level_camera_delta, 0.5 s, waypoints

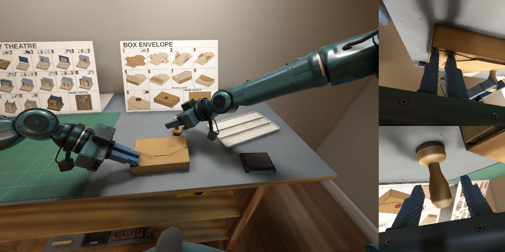R -56 318 436, -73 57 37, -48 -4 -88, 52. L -152 324 270, 76 64 11, -13 -2 99, 10. Base. Head -6 38. Camera 373, 0 62 79, 100 0 0

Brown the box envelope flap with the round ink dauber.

R509503498491471464500 L500506499499500501500 B500500500
